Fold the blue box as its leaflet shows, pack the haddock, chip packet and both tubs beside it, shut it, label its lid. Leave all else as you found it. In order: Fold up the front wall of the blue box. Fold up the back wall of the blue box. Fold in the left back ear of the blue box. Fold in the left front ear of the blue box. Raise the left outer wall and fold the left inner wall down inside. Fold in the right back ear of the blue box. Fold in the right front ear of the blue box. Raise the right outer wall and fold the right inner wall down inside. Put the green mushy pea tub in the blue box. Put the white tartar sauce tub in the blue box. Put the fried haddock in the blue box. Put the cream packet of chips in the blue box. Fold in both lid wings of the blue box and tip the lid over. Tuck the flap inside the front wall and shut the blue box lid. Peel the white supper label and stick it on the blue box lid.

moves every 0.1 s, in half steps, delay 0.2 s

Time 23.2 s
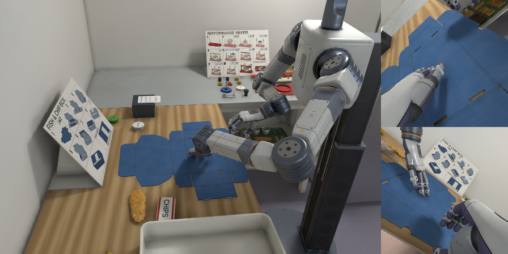C531 R559688547460591495409459490040t515521624i521575625m504578625r488579622l473581609e601664635 L521700499501599488512488401031t555396575i526357598m501343597r482355597l461379587e576630424

L504506499i502499496m506507508
L513506500i502498495m506507508e494492499
L524506501i501499497m506507508
L526506500i499500501m506507509
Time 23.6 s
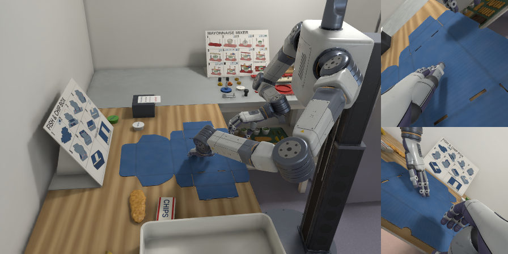C531 R559688547460591495409459490048t515515624i521578625m504578625r488579622l473581609e601664635 L521700499501599489512489401031t555396575i527356596m503343598r482355597l461378587e576629424

L520508499i499502504m507507509
Li499501503m507509510
Lm506510511
Lm506510511l499498497
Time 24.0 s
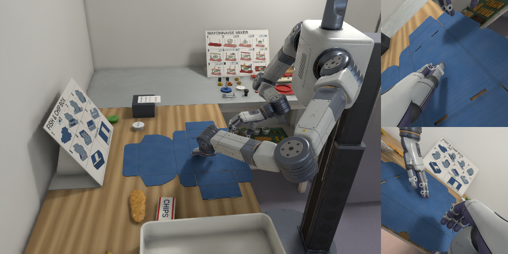C531 R559688547460591495409459490048t515515624i521578625m504578625r488579622l473581609e601664635 L524700500500599489512489401031t555396575i527356597m504343598r482355597l461378587e577628423

R500504500 Li500499499m506510511
R499520506500498500500 L507514497i500499498m506511511
R497540513500496500500e502488522 L507520497
R493550511 L509526498493500495500
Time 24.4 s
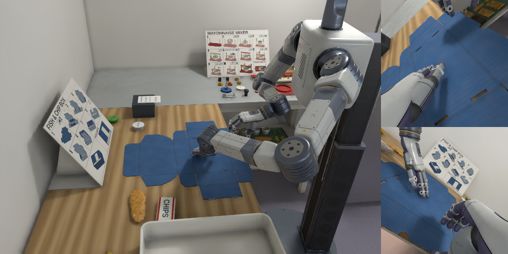C531 R559689547460591495409459490048t515515624i521578625m504578625r488579622l473581609e602664635 L524700500500599489512489401031t555396575i527356596m504344599r482355597l460378587e577629423

R485546504500498500500 L509528498i500499499m506512513
R479530496
R475510497 Lm506513514
R476482499 Li500499498m506514515r500501501
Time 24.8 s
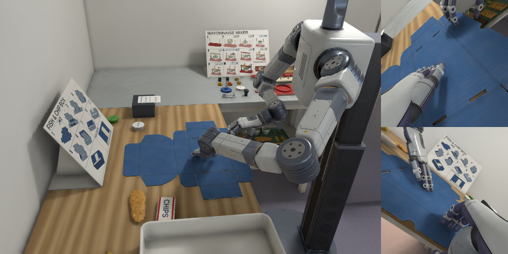C531 R557697548460591494410459488048t515515624i521578625m504578625r488579622l473581609e602663638 L524701500500600492514492401032t555396575i527356596m505343597r482355597l460378587e578629423

R479460499 Lm505515515
R478448498500500497500e473492496 Lm505516516
R469446497502500496500e465490492 L509520498i499500498m505516516r500501501
R458452495501500492500t501506500e460488489 Lm505516516r500500501
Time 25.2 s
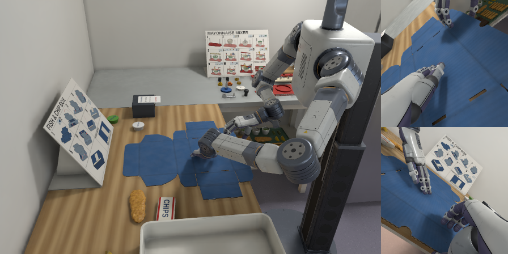C531 R554692547460592494409460488053t515511625i521578625m504579625r488579622l473581609e599662637 L524701500500600493514493401031t555396575i527357597m505344598r483355597l460378587e579629423

R449460495503500487500t501510500e457486485 Lm505517517
R440466492502500483500t502514500e452484482 Li500499497m505518517
R436474490502500480500t502517499e450482479 Li501499496m506518517r500500499
R433486490504500479500t503518499e452482479 Li501498495m506519518r500501500
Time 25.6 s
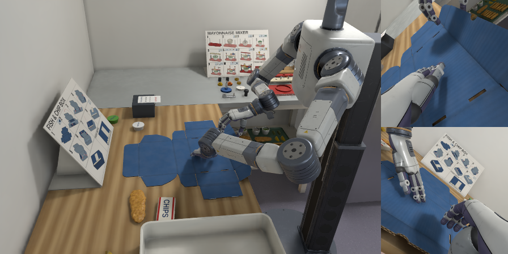C531 R546684547468595495406467487058t514505624i521578625m504579625r488579622l473581609e591659635 L524701500500600493514493401031t555396575i526357598m504344599r483355598l460378587e579629423

R433496493504500479500t502516499e455482480 Li501498495r500500499
R433508493502500478500t502515499e460484479 Li500500501m507520518
R433516493502502478500t502514499e462486479 L508522494485504494500i500502504m507520519
R437526492502502480500e470488478 Lm507521519
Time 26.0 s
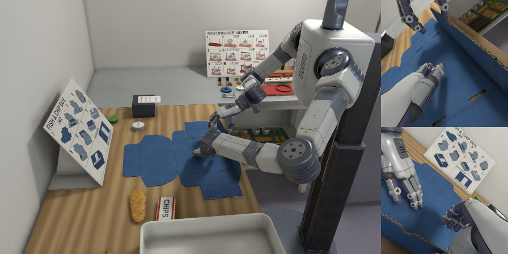C531 R535683545482598497403481487047t515516624i521578625m504579625r488579622l473581609e583656631 L524701500500600493514493401032t555396575i527355593m503344599r483355597l460378587e579629423

R445530493503500485500 Li500501502m507521519
R462524495501500492500t501508499 Lm507522520
R486508498
R519488505500500497500t502509499 Lm507523520
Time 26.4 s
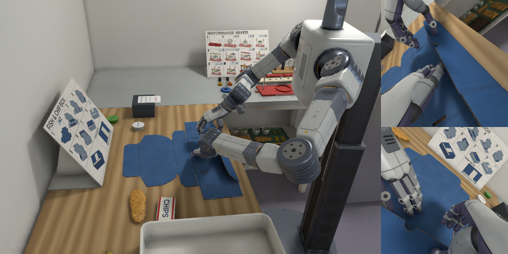C531 R527687544493600499401493486047t515516624i521578625m504579625r488579622l473581609e578654627 L524701500499600493515493401031t555396575i527356597m504345599r482355597l460378587e579629423

R551474505501500494500 Lm507523520
R573476495502500490500 Lm507524521
R579490480502502490500t501503500e508516481 L511518494
R564504474t501500500 L511500494
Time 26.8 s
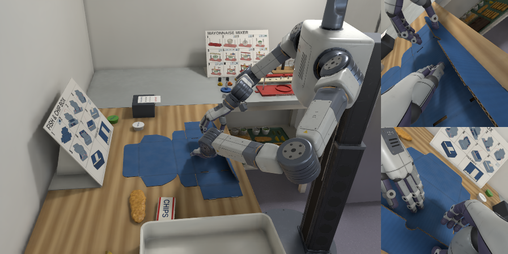C531 R535683544496600499401496486041t516522624i521578625m504579625r488579622l473581609e579655628 L524701500499600493515493401030t555396575i527356597m505345600r482355597l460378587e579629422

R540512476502500496500t500498500 L508478491m506524520
R521518481t499495500 L491462479487504490500
R515520483t499495501 L470458465492500486500m503517512
R512520486499498498500t499495501 L443470446496496480500m502508505
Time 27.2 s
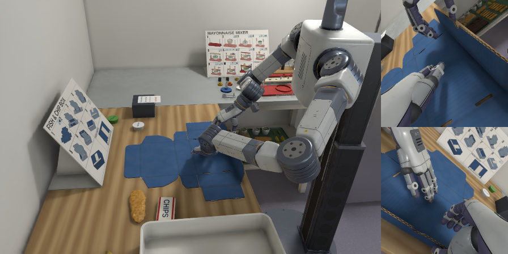C531 R544685540499600500401499487043t516521624i521578625m504579625r488579622l473581609e580658623 L524696499502600490513490401023t555396575i527356597m510360614r483355597l460378586e578627422

R508520488 L423484433503494475500m497489493
R505522491500498500500 L414498428504494473500m495481485r500500501l500499499
R502524493500496500500 L419508432506494475500m494484486l500498498
R501524494 L448522455503496485500m496490490
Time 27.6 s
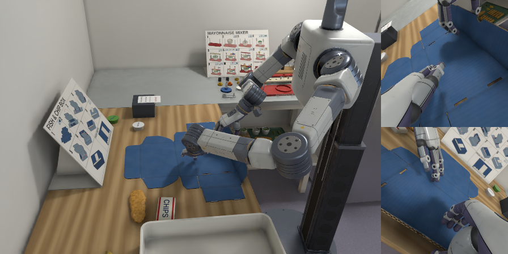C531 R546688537500600500401500486047t515516625i521578625m504579625r488579622l473581609e582660622 L512692487517598492515489402024t555396575i527356597m508357613r482355597l460378586e572626426

R500522497500496500500 L477538478m498495495l500498498
R502522496500496500500 L496546495
R502520496500496500500 L502544499r500500499
R500514497500496500500 L502530499r500501501
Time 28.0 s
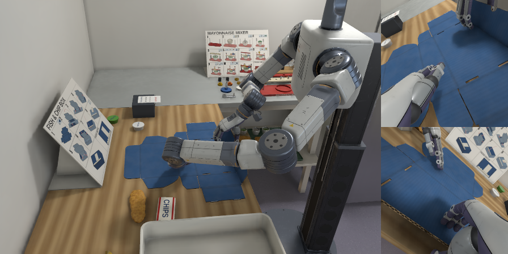C531 R547693536500600500401500483047t515516625i521578625m504579625r488579622l473581609e583660622 L505698482524597494516490402030t555396575i527356597m504347602r483355598l460376584e567629432

L503522500r499502501l500501501
Lr498503503
Lm498503504r498503504l500501501
Lm497504504r497502503
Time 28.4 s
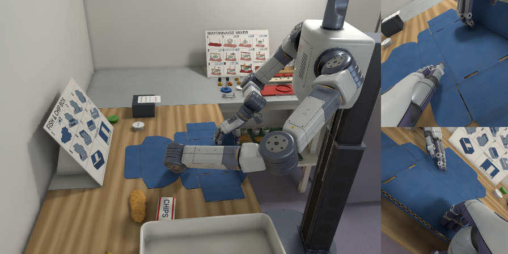C531 R547694536500600500402500481047t515516625i521578625m504579625r488579622l473581609e584661622 L505700481522597497516493402031t555396575i527356597m506344599r484353594l460377585e568630433

Lm497504505r497503504
Lm497505506r497504505
R496502501 Lm497505506r497505505
Lm497506507
Lm497506507r497505505
Lm497507507r497505506
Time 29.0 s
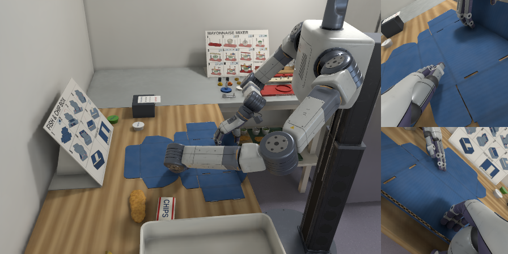C531 R547694536500600500402500481047t515516625i521578625m504579625r488579622l473581609e584660622 L505700482522598497516494402031t555396575i527356597m505344599r483353595l460377585e568630433

Lm497507507
Lm497507507r497505506
R499502498 Lm497507507
R503502500 Lm497507508r497505506
R506502501 Lm497507508
Lr497505505
